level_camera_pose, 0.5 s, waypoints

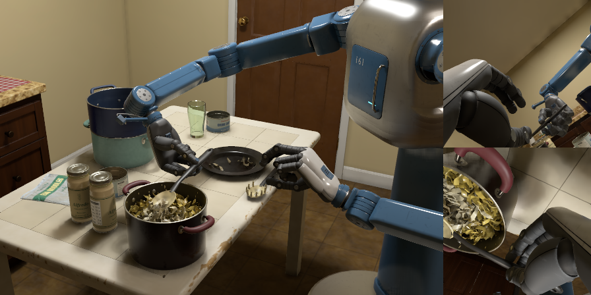R -78 651 1327, 77 6 -64, 0 100 10, 5, tips 20 50 176, 33 76 178, 6 77 177, -15 61 80, -31 60 72. L 143 625 1243, -87 31 38, 25 95 -19, 36, tips 21 -37 177, 34 -95 178, 9 -95 178, -14 -57 94, -31 -56 84. Camera 848, 0 41 91, 100 -1 0
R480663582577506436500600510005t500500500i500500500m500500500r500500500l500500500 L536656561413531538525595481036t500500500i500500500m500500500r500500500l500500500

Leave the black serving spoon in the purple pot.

R480664582577506437499600509000t506541482i495480491m501480488r500500499l501499501 L536656561412530538524595481036r500499500
